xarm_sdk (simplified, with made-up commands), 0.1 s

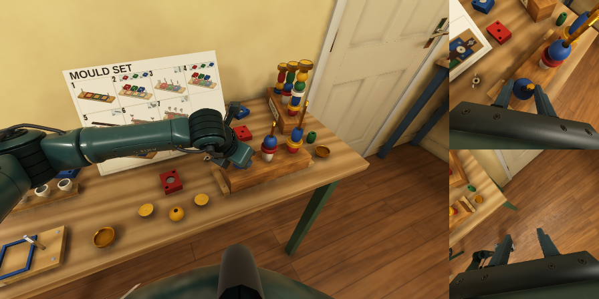R 423 -522 301, 25 0 -97, 0 -100 0, 51. L 498 -17 91, 46 -33 -83, -58 -82 1, 42. Base. Camera 111 4 501, 71 4 -70, 5 -100 0
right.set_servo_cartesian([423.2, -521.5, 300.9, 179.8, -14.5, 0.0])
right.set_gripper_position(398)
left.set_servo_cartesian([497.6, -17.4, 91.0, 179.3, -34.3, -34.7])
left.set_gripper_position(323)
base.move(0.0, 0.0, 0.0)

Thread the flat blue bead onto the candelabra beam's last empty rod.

left.set_servo_cartesian([497.2, -17.4, 79.5, 179.3, -34.3, -34.8])
left.set_gripper_position(284)
base.move(0.0, 0.1, 0.0)
